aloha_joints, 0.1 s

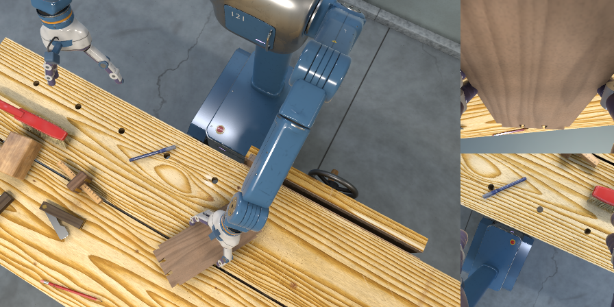R joints 171 4 84 6 -70 61, 564 -215 293, 28 16 -95, 45 -89 -2, 126, tips 0 -75 146, 12 74 147, -12 74 147. L joints 133 2 72 21 -39 -135, 734 186 48, 39 -24 -89, 50 87 -2, 109, tips 0 62 146, 12 -64 148, -12 -63 147. Torso joints 726. Camera 744 257 1040, -24 -13 -96, -49 87 0
[2.321, 0.037, 1.250, 0.366, -0.684, -2.364, 0.86, 0.000, 0.062, 0.146, 0.012, -0.064, 0.148, -0.012, -0.063, 0.147, 2.982, 0.075, 1.460, 0.103, -1.225, 1.059, 1.00, 0.000, -0.075, 0.146, 0.012, 0.074, 0.147, -0.012, 0.074, 0.147, 0.726]

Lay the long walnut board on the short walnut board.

[2.322, 0.029, 1.261, 0.370, -0.673, -2.372, 0.74, 0.000, 0.030, 0.147, 0.012, -0.050, 0.150, -0.012, -0.028, 0.148, 2.984, 0.075, 1.462, 0.103, -1.224, 1.059, 1.00, 0.000, -0.075, 0.146, 0.012, 0.074, 0.147, -0.012, 0.074, 0.147, 0.726]
